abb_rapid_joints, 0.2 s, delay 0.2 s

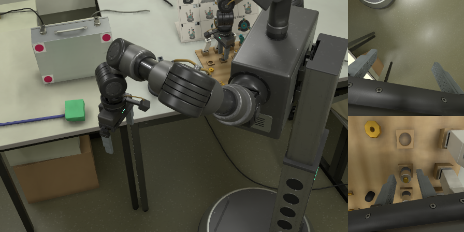R joints 79 68 -119 96 -52 -7 -117, 395 -523 52, -1 0 -100, 81 -59 0, 42. L joints -3 135 12 122 -67 41 137, 359 455 483, 0 0 -100, 0 100 0, 110. Torso joints 773. Base. Camera -198 1213 1494, 31 -63 -71, -91 -42 -3
T_ROB_R: MoveAbsJ [79.3,67.9,-118.6,95.5,-52.3,-7.5,-117.5], vmax, fine, tool0;
T_ROB_R: g_MoveTo 41.6;
T_ROB_L: MoveAbsJ [-3.3,135.2,12.3,122.1,-66.9,40.5,137.3], vmax, fine, tool0;
T_ROB_L: g_MoveTo 110.0;
Set_torso [773.4];
Set_base [0.0,0.0,0.0];

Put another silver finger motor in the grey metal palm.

T_ROB_R: MoveAbsJ [79.2,67.9,-118.6,95.7,-52.3,-7.6,-117.4], vmax, fine, tool0;
T_ROB_R: g_MoveTo 0.0;
Set_base [0.3,0.0,0.0];
